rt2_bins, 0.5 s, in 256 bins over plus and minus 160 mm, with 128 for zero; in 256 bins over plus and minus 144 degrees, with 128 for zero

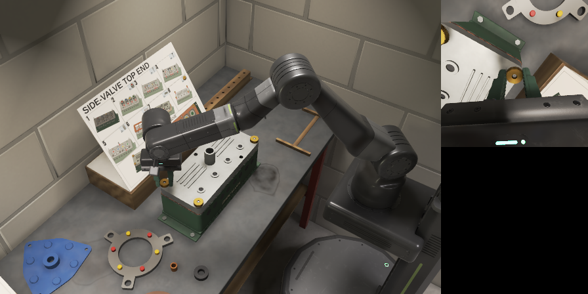R 575 405 157, 0 0 -100, 81 59 0, 27. Base. Camera -27 995 1149, 39 -58 -71, -82 -57 0

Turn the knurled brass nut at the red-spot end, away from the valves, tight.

0 128 128 127 128 128 76 255 128 128 128
